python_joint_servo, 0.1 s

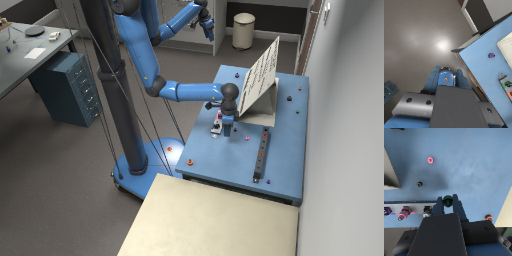R joints 13 4 96 0 -100 -8, 454 -305 125, 0 0 -100, -10 -99 0, 24. L joints 29 -8 127 0 -105 0, 377 378 229, 22 12 -97, 48 -88 0, 40. Torso joints 823. Base. Camera 370 -1219 1067, -6 70 -71, 100 4 -4
right.servo_j([0.233, 0.078, 1.674, -0.004, -1.749, -0.132])
right.gripper.move(0.024)
left.servo_j([0.501, -0.134, 2.215, 0.000, -1.831, -0.002])
left.gripper.move(0.040)
torso.move(0.823)
base.move(0.000, 0.000, 0.000)

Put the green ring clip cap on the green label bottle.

right.servo_j([0.117, 0.069, 1.690, -0.001, -1.759, -0.288])
right.gripper.move(0.000)
